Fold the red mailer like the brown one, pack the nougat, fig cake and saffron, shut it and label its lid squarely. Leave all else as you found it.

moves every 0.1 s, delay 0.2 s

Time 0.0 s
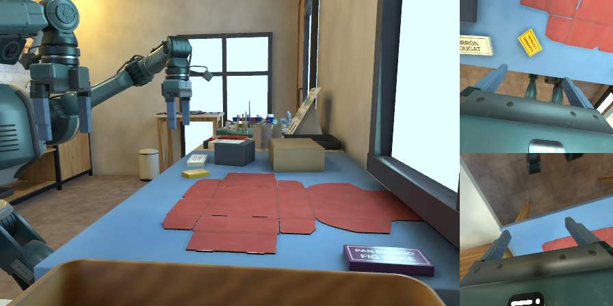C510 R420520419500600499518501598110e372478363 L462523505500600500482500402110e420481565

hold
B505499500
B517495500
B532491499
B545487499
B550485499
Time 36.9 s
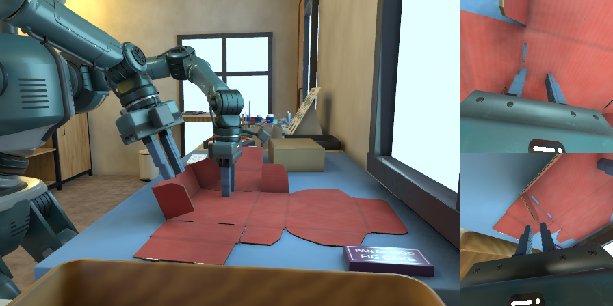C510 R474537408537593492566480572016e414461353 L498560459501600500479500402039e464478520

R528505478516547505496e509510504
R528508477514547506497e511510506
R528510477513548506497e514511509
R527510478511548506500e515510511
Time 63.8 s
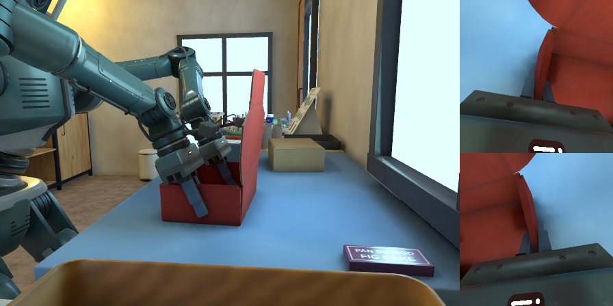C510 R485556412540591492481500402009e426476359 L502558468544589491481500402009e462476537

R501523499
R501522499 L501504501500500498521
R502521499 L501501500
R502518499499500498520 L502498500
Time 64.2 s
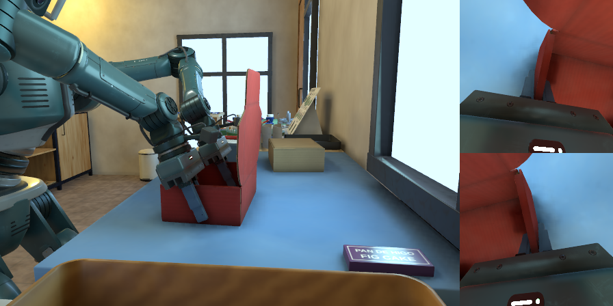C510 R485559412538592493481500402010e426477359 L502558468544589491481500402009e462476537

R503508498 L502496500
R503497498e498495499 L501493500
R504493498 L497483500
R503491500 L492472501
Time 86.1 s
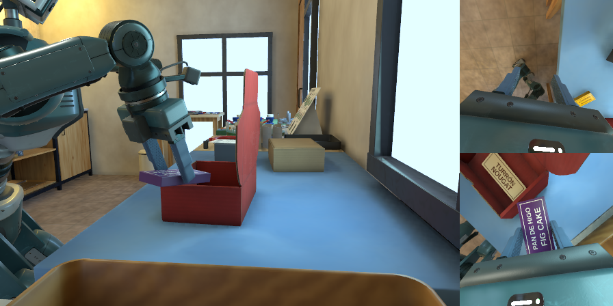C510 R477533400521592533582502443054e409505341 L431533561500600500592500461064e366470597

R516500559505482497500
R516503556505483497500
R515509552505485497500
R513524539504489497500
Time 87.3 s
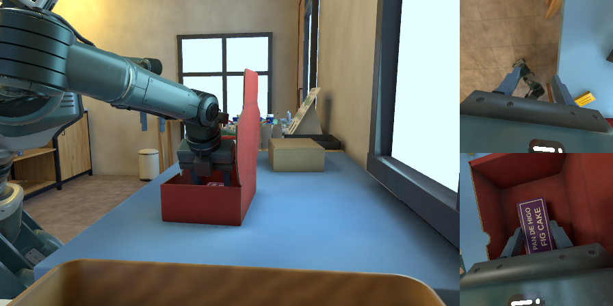C510 R488554441509587549598500481056e443488353 L431533561500600500592500461064e366470597

hold
hold
R499483501494495499500
R499464501487490498500
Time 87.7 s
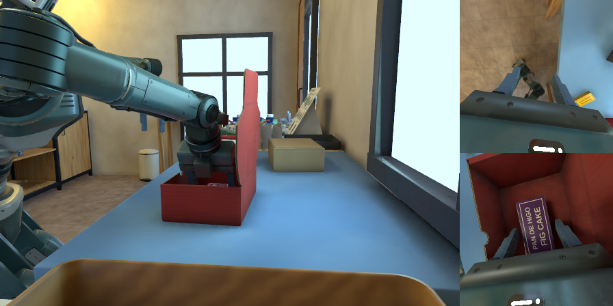C510 R488554441509587549598500481072e443488353 L431533561500600500592500461064e366470597

R496448501482486497500
R491442500480483498500e518470520
R483444499478480499500e517465522
R476453497478480500500e514467522
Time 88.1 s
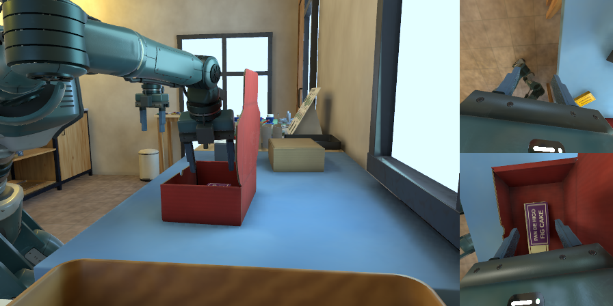C510 R487538441506595532600494498072e446484357 L431533561500600500592501461064e366470597

R471470496482483502500
R470486495486487502500
R481496496492493501500
hold
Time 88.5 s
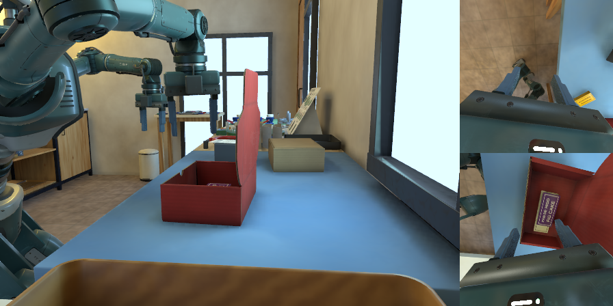C510 R475521439501600502596499527072e452470366 L431533561500600500592500461064e366470597

R499500500
R500500500500500501500
hold
hold
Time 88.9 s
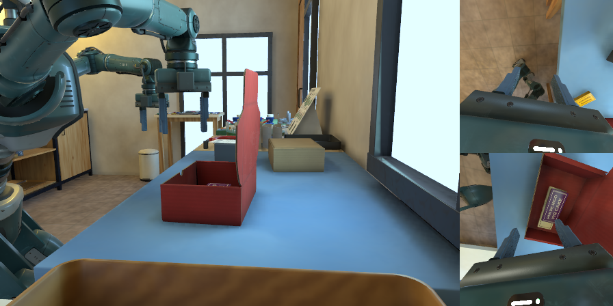C510 R474520438500600500596500529072e453469366 L431533561500600500592501461064e366470597

hold
B500500493
B500499481
B501499466
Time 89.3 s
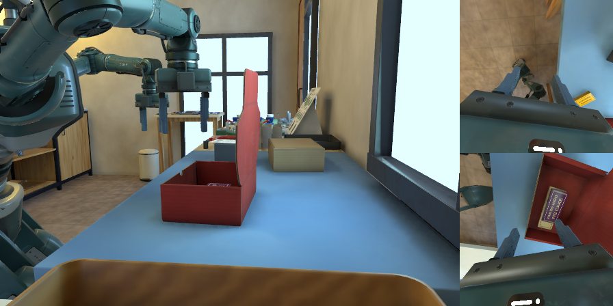C510 R473520438500600500596500529072e452469366 L431533561500600500592500460064e367470597

B501499453
B501499442
B501498435
R500500500 B501498429
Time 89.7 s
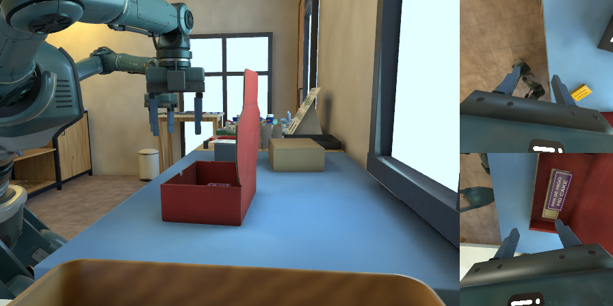C510 R470520426500600500598500518072e444469358 L442533553500600500587500450064e378470596

B501498426
B501498426
B501498428
B501498433
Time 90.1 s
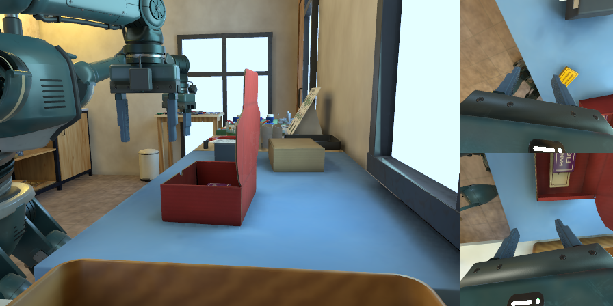C510 R460520404500600500600500497072e420469344 L459533534500600500574501433064e406469589

B500498442
B500499453
B500499464
B501500479
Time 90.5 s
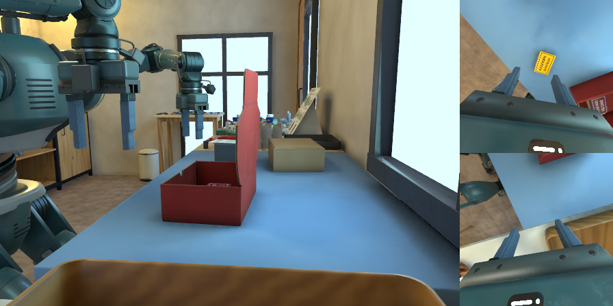C510 R447520386500600500598500478072e396469334 L471533514500600501560501420064e430469578

B500500491
hold
hold
hold
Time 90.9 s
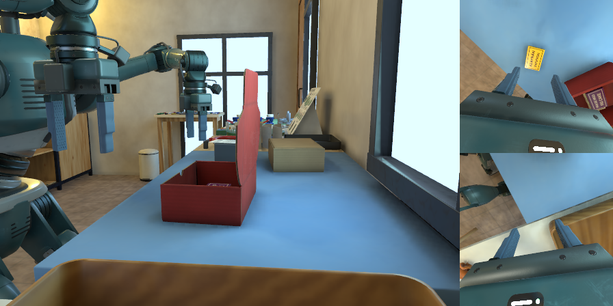C510 R443520381500600500596500472072e386469332 L474533508500600501556501417064e439469573

hold
hold
L500502500
L498515501
L497530503
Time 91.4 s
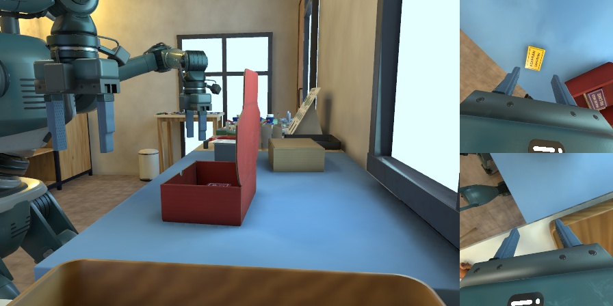C510 R443520382500600500596500473072e386469332 L474533508500600500556500417064e438470573

L497543503
L499548501
L499543500e508512496
L500534500e506507497
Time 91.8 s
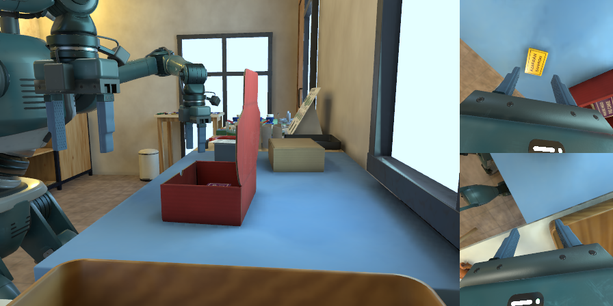C510 R443520382500600500596500473072e386469332 L473544509500600501556501417064e440474573

L500521500
L500510500499500500500
hold
hold
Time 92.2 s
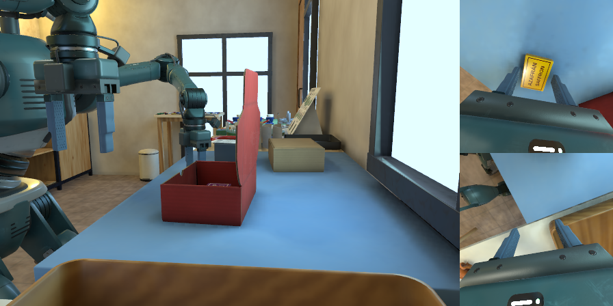C510 R443520382500600500596500473072e386469332 L473559509500600501556501417064e443478572

hold
L500500500500500500496
hold
L500500500500500500496
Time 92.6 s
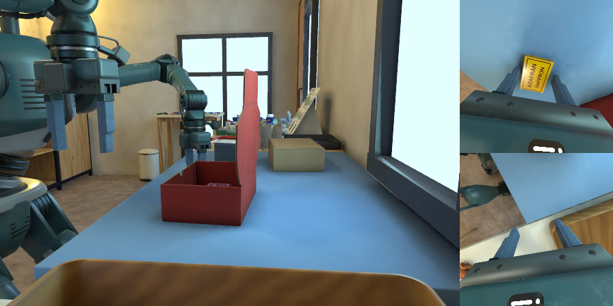C510 R443520381500600500596500473072e386469332 L473560509500600500556500417063e443479572

hold
L500500500500500500496
hold
L500500500500500500496
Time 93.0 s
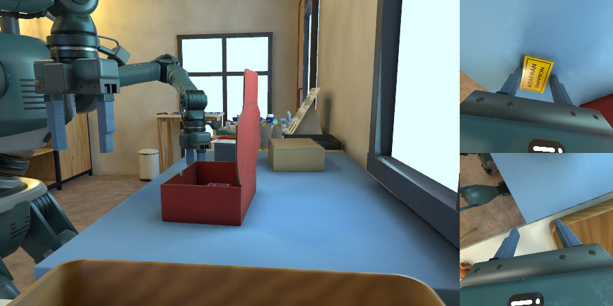C510 R443520382500600500596500473072e386469332 L473560509500600500556500417052e443479572

hold
L500500500500500500496
hold
L500491500
L500476500
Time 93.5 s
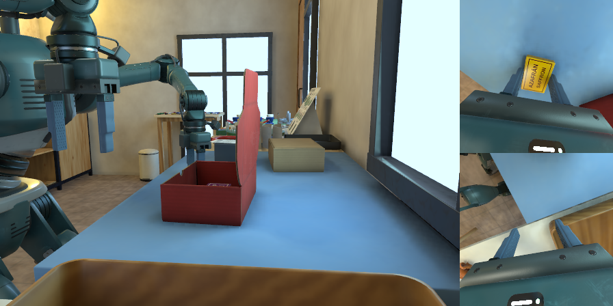C510 R443520382500600500596500473072e386469332 L473560509500600500556500417049e443479572

L500466500
L500465500
L500473500
L500487500
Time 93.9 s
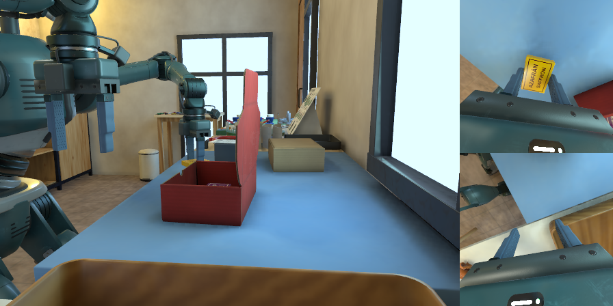C510 R443520382500600500596500473072e386469332 L473549509500600500556500417049e441476573

hold
hold
hold
hold
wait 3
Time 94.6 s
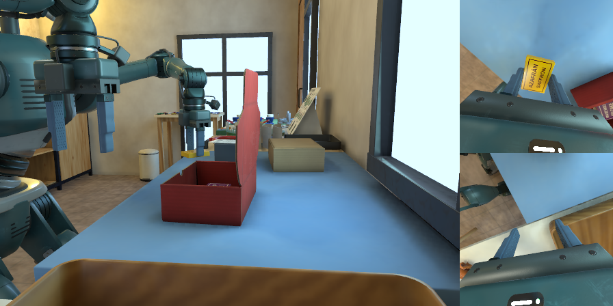C510 R443520382500600500596500473072e386469332 L473544509500600500556500417049e439474574

L504491486501495500500
L508481470501488500500e519481475
L511476456500483499500e525477463
L513477448500481499500e527478455
L514485442500479500500e528483448
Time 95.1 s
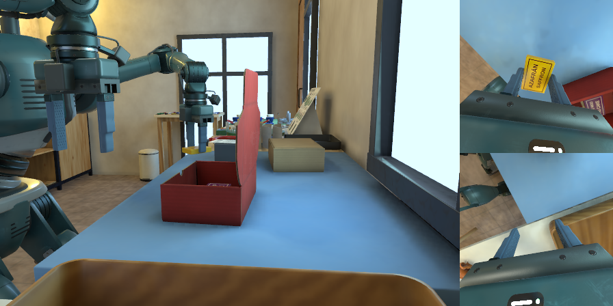C510 R443520382500600500596500473072e386469333 L475539500500600501565501424049e443471568

L515494440499479500500e526489444
L516499437499479499500
L515502439500480499500
L515503438500479499500
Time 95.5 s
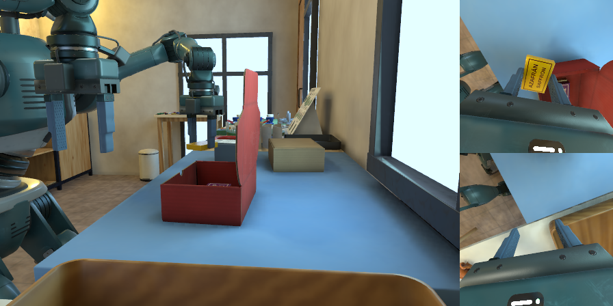C510 R443520381500600500596500473072e386469332 L482534475500600500585501447049e455463546

L515505440499480499500
L512517449499485499500
L509528462500490499500e504517458
L505535477500494500500e503518472
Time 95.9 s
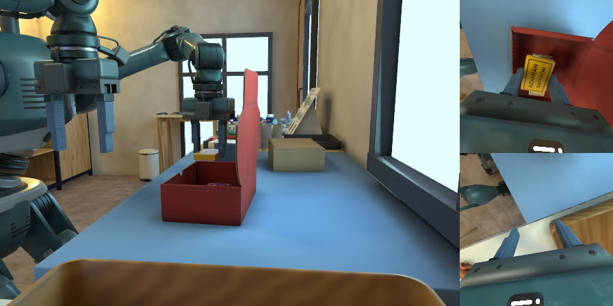C510 R443520381500600500596500473072e386469332 L488537447500600500597500476049e463466515

L502535491
L501525499
L501514502500500499517
hold
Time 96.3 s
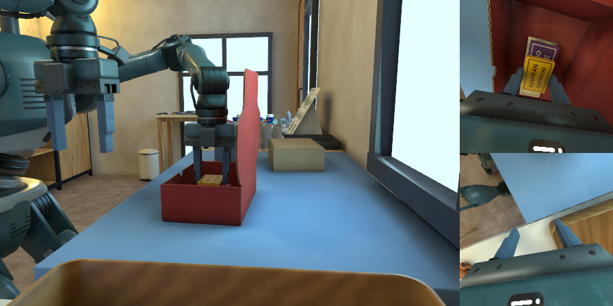C510 R443520381500600500596500473072e386469332 L489550440499600501598501481049e464472507

L500502501
hold
hold
hold
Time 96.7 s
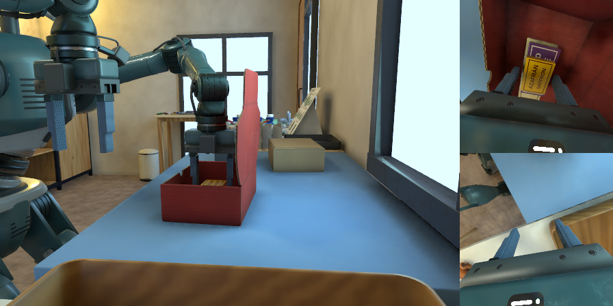C510 R443520382500600500596500473072e386469332 L490552441500600500598500482066e464474507

hold
hold
hold
L500499501
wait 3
R510487504500499500500 L500484500
R522472508 L500466501
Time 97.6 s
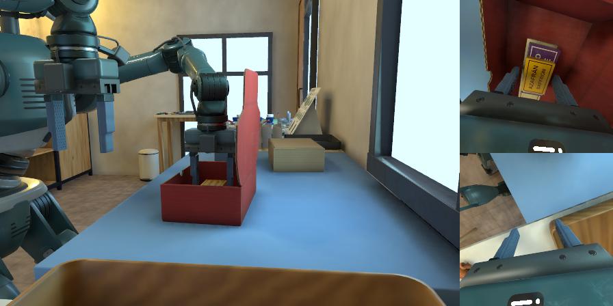C510 R443520382500600500596500473072e386469332 L490551441500600500598500482066e464474507

R532462511500498500500 L499451505
R538460513500498501463 L499444509500501501500
R545469516500498501500 L501441513
R552481519500497500500e542482534 L502441517e489472515
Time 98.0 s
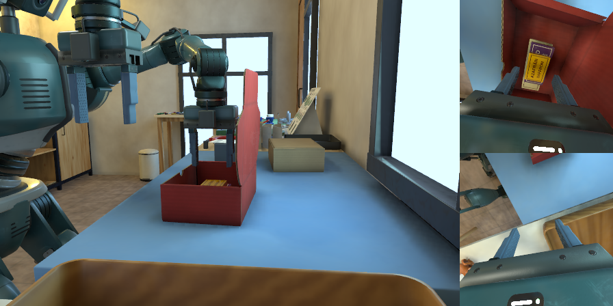C510 R455506386499600500597501475067e397461340 L489532443500600500598500481066e462465511

R556492520500497500500e544488538 L503445520
R558499520500498500500e545496540 L504450524
R560502520500498500500e546502545 L506463535501500501500
R559502520500498500500 L508478545
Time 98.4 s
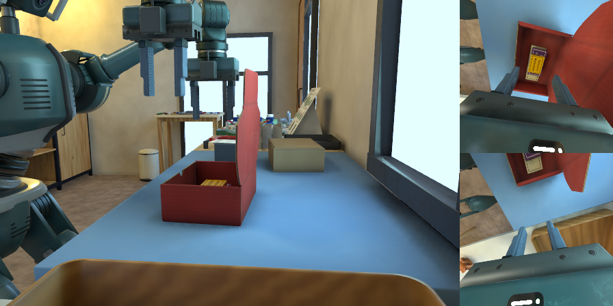C510 R479501394498600500598502478035e416456356 L490508451500600500598500481066e457454518

R551501517500498500500 L509489555500500501500
R539501513 L510494559
R521501507 L510497558
R508501501 L512497552501500501469
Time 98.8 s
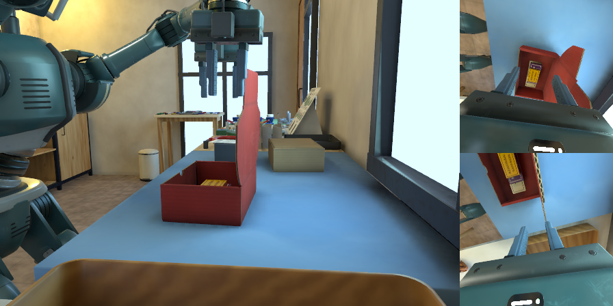C510 R499501401496600501598504481035e430458372 L493502471499600500598501481066e455452531

L518497529e497503510
L526498504e506501486
L534500478e515502461
L538501463
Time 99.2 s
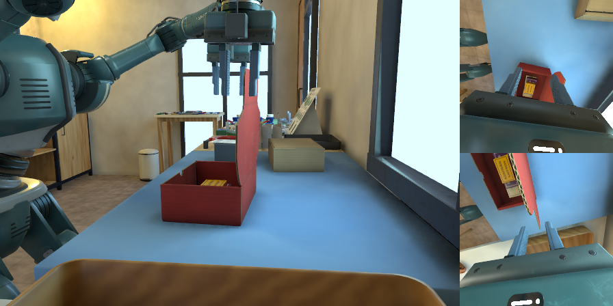C510 R502501402497600500598503481035e434460378 L502500487498600500598502481049e453455542

L534501461500501500500
R500500500 L526501468500501500500
L515501482
L505500493
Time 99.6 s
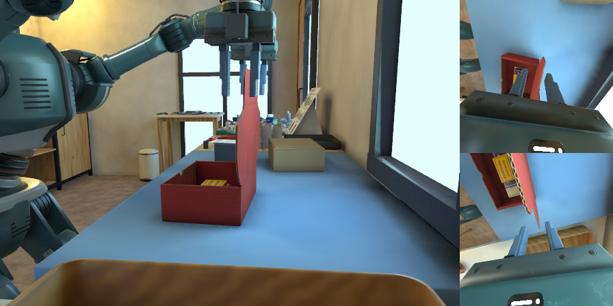C510 R502501402497600500598503481035e434460378 L515500475497600500598503480035e459457524

hold
hold
R499515499500499500494 L499515501500500500495
R499529499500499500484 L498529501500500500485
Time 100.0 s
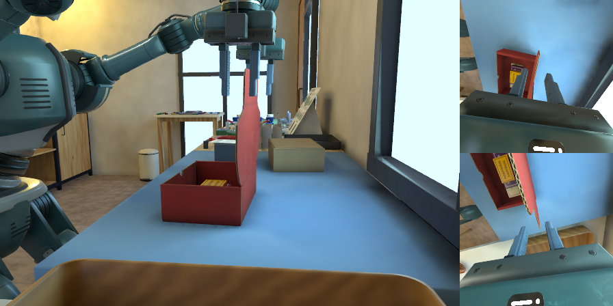C510 R502501402497600500598503481035e434460378 L517500472497600501598503480035e460459516

R499533499 L499533501
R499528500 L499528500
R499518500 L499518500
R500509500500501500480 L500508500500500500480
